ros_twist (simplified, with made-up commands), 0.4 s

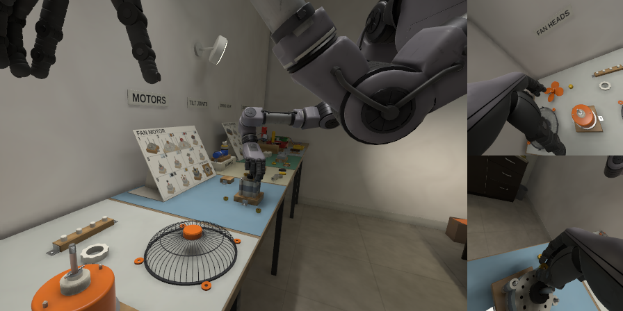R 332 -433 105, 1 -1 -100, -24 97 -1, 11, tips 17 35 124, 22 60 124, 5 62 125, -11 40 62, -27 38 56. L 603 157 394, 0 0 -100, -100 0 0, 96, tips 15 12 123, 26 -105 124, 5 -106 125, -16 -106 122, -40 -102 103. Base. Camera 468 399 360, -5 -98 -20, -100 4 5

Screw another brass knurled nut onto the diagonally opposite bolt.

right_twist: {linear: {x: -0.002, y: 0.001, z: -0.002}, angular: {x: 0.00, y: 0.01, z: -1.99}}
right_gripper: {position: 0.000}
right_thumb: {thumb_x: 0.001, thumb_y: 0.001, thumb_z: 0.001}
right_index: {index_x: 0.002, index_y: -0.003, index_z: -0.001}
right_middle: {middle_x: 0.000, middle_y: -0.003, middle_z: -0.001}
right_ring: {ring_x: 0.000, ring_y: 0.001, ring_z: -0.007}
right_little: {little_x: 0.000, little_y: 0.000, little_z: -0.006}
left_twist: {linear: {x: 0.000, y: 0.000, z: 0.000}, angular: {x: 0.00, y: 0.00, z: 0.00}}
left_gripper: {position: 0.096}
left_thumb: {thumb_x: 0.000, thumb_y: 0.000, thumb_z: 0.000}
left_index: {index_x: 0.000, index_y: 0.000, index_z: 0.000}
left_middle: {middle_x: 0.000, middle_y: 0.000, middle_z: 0.000}
left_ring: {ring_x: 0.000, ring_y: 0.000, ring_z: 0.000}
left_little: {little_x: 0.000, little_y: 0.000, little_z: 0.000}
cmd_vel: {linear: {x: 0.000, y: 0.000}, angular: {z: 0.000}}
